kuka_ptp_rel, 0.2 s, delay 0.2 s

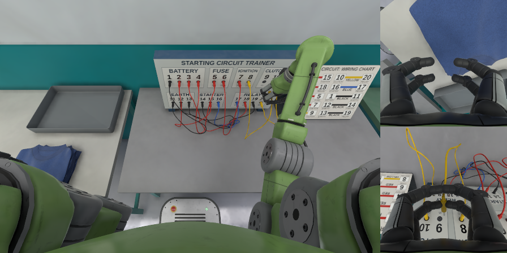R joints 20 -5 87 40 65 -151 -50, 525 -344 1083, 15 -1 -99, -6 100 -2, 0, tips 18 -6 128, 18 3 128, -18 10 131, -18 -10 131. L joints 72 0 76 29 135 134 -57, 244 643 978, 7 -3 -100, 44 90 0, 33, tips 18 25 131, 18 -24 131, -18 -24 131, -18 24 131. Torso joints 770. Base. Head 0 60. Camera 95 1 1600, 50 0 -87, 0 -100 0

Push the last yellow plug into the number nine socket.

R: PTP_REL {A1 -0.56, A2 4.29, A3 -4.45, A4 -0.90, A5 -2.03, A6 2.58, A7 -1.49}
L: PTP_REL {A1 0.34, A2 -0.25, A3 0.28, A4 0.05, A5 0.07, A6 0.10, A7 -0.36}
